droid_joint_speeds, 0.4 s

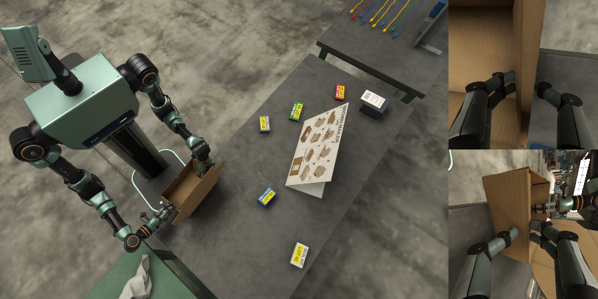R joints 12 1 70 65 -96 -103, 434 -32 874, -16 90 -40, -9 40 91, 17, tips 0 -17 145, 12 17 146, -12 17 146. L joints -9 2 109 7 -91 -78, 398 222 825, 14 -10 -98, -18 98 -12, 21, tips 0 20 144, 12 -19 146, -12 -18 146. Torso joints 805. Base. Camera 824 71 2093, -34 23 -91, 65 75 -6

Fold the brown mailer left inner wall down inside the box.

[0.00, 0.00, 0.00, 0.00, 0.00, 0.00, 0.99, 0.000, 0.000, 0.000, 0.000, -0.004, -0.002, 0.000, 0.000, 0.000, -0.03, 0.17, 0.01, 0.33, 0.08, 0.04, 1.00, 0.000, -0.014, -0.005, 0.000, 0.012, -0.003, 0.000, 0.013, -0.004, 0.000, 0.000, 0.000, 0.000]
